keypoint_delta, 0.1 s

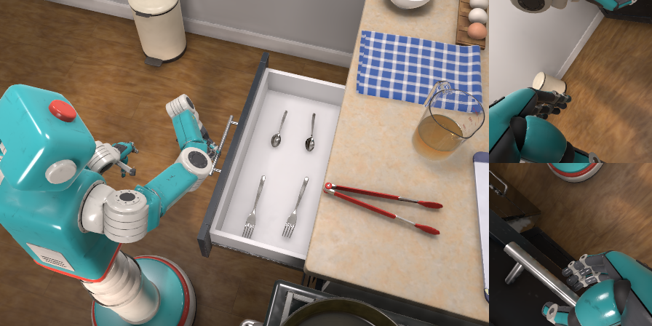R -74 1051 585, 81 24 -53, -24 97 8, 29, tips 11 10 82, 14 51 83, 4 47 82, -5 47 81, -19 54 73. L -303 1016 541, -1 100 -5, -28 -5 -96, 63, tips 10 8 81, 14 -69 82, 3 -70 83, -8 -70 80, -19 -69 68. Camera 1843, 0 88 47, 100 0 0

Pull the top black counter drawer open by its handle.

R486484511509476496493541513t499480499i500518499m499525500r499520500l500513496 L500500500
